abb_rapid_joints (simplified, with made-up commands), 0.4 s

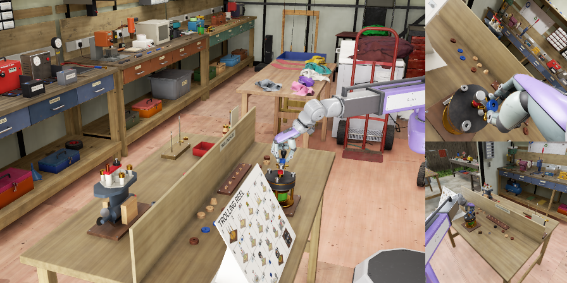R joints -43 89 151 -21 -58 37, 614 471 189, -1 -1 -100, 98 22 -1, 20, tips 15 30 121, 24 65 123, 6 64 123, -9 31 77, -18 32 68. Torso joints 701. Base. Camera 278 2129 907, 33 -87 -36, -93 -36 0
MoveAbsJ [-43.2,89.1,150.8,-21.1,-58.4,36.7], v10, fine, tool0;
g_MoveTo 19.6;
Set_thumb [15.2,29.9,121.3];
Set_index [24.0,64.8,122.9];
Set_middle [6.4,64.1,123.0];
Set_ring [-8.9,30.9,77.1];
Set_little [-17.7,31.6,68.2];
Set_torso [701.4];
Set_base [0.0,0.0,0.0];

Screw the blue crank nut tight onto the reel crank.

MoveAbsJ [-43.5,89.1,151.0,-22.4,-58.7,39.6], v20, fine, tool0;
g_MoveTo 1.2;
Set_thumb [17.1,52.3,113.0];
Set_index [21.7,51.1,119.5];
Set_middle [5.4,52.4,117.9];
Set_ring [-8.6,29.4,70.9];
Set_little [-16.2,30.8,62.2];
